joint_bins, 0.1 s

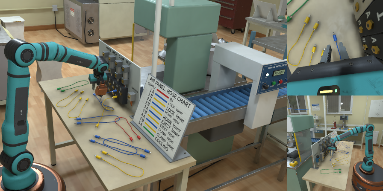R joints -2 5 110 26 59 102, 707 106 76, 14 38 -91, 92 -39 -2, 26. Camera -533 -1411 984, 68 59 -44, 68 -73 5

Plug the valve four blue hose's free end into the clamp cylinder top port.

128 128 128 128 128 127 60
